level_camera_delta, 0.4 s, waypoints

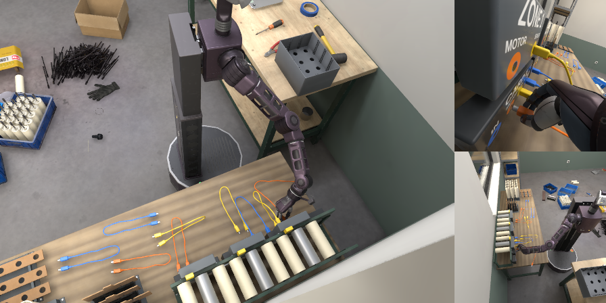R 368 1420 456, 15 92 -37, -92 -1 -38, 10, tips 12 28 104, 20 51 105, 5 51 105, -9 36 47, -18 35 43. Base. Camera 2232, 7 87 49, 100 -8 0

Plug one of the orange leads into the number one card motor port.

R504500494500500500490t501514495i499493498m500493497r500499501l501499501 B500500500
